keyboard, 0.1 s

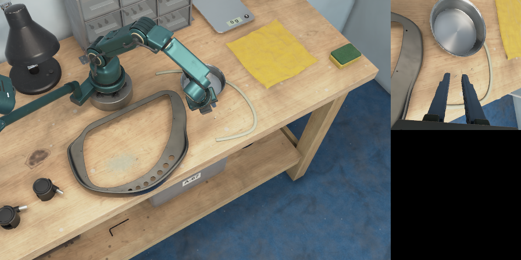R 81 1118 794, 22 88 42, 92 -33 22, 22. Camera 1194, 3 84 53, 100 -4 0

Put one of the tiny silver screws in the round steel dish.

> d3 f5 i3 e6 j2
